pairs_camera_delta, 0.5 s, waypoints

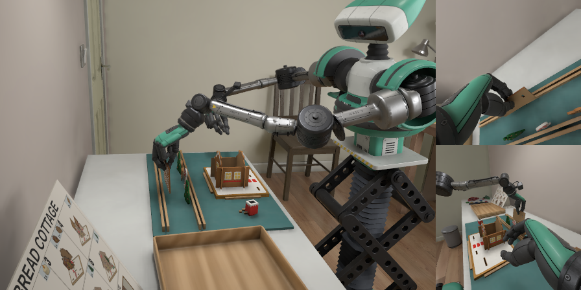R 24 -54 1477, 35 88 -32, -56 -8 -82, 19, tips 15 30 125, 24 64 125, 6 64 125, -10 40 66, -21 39 60. L -159 62 1217, -5 95 32, 97 -3 24, 0, tips 15 -40 124, 23 -55 126, 6 -55 125, -10 -42 56, -22 -42 51. Base. Camera 1387, 5 -95 -32

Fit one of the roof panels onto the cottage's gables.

R: grip=-1 thumb thumb_x=+0 thumb_y=+0 thumb_z=+0 index index_x=+0 index_y=+0 index_z=+0 middle middle_x=+0 middle_y=-1 middle_z=+0 ring ring_x=+0 ring_y=+0 ring_z=-1 little little_x=+0 little_y=+0 little_z=+0 | L: position x=+25 y=-31 z=+8 rotation rx=+6.1 ry=+10.6 rz=+5.8 thumb thumb_x=+1 thumb_y=-10 thumb_z=-3 index index_x=+0 index_y=+5 index_z=-2 middle middle_x=+0 middle_y=+6 middle_z=-3 ring ring_x=-1 ring_y=-1 ring_z=+0 little little_x=+0 little_y=+0 little_z=+0 | base forward=+0 left=+0 turn_left=+0.0
